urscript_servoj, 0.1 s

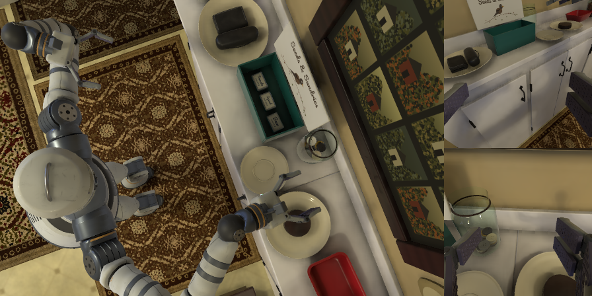R joints 151 45 69 93 67 50 56, 627 -230 159, 93 6 -37, 6 -100 0, 95. L joints 58 66 -125 136 119 103 23, 241 286 155, 79 -51 -33, -57 -82 -9, 120. Torso joints 397. Camera 428 -145 1134, 3 10 -99, 94 -34 0
servoj([2.6353, 0.7902, 1.2033, 1.6156, 1.1762, 0.8798, 0.9846]) # right
rq_move(53) # right
servoj([1.0105, 1.1515, -2.1832, 2.3781, 2.0813, 1.8048, 0.4077]) # left
rq_move(0) # left
set_torso([0.397])

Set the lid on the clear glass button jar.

servoj([2.6637, 0.9215, 1.1497, 1.8197, 1.0608, 0.9890, 1.1398]) # right
rq_move(48) # right
servoj([1.0106, 1.1541, -2.1838, 2.3788, 2.0807, 1.8045, 0.4092]) # left
